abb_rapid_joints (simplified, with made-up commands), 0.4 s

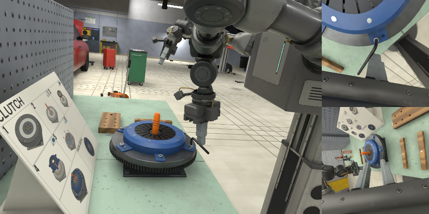R joints 105 71 -97 114 -41 29 -33, 504 -275 319, 23 78 -58, 16 -62 -76, 24. L joints 102 22 -114 133 -67 3 -33, 354 169 126, -12 2 -99, -76 -64 8, 0. Torso joints 798. Base. Camera 499 788 406, -2 -96 -29, -99 -2 12
T_ROB_R: MoveAbsJ [104.5,71.4,-97.2,114.3,-41.4,29.0,-32.9], v10, fine, tool0;
T_ROB_R: g_MoveTo 23.8;
T_ROB_L: MoveAbsJ [102.4,22.5,-113.9,132.8,-67.1,2.8,-33.1], v10, fine, tool0;
T_ROB_L: g_MoveTo 0.0;
Set_torso [797.9];
Set_base [0.0,0.0,0.0];

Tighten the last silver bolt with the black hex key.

T_ROB_R: MoveAbsJ [104.4,71.4,-97.3,114.3,-41.3,28.9,-32.9], v10, fine, tool0;
T_ROB_L: MoveAbsJ [104.6,17.0,-116.5,127.5,-70.9,-0.5,-35.4], v150, fine, tool0;
T_ROB_L: g_MoveTo 0.4;
Set_torso [798.8];
Set_base [0.1,0.0,0.0];
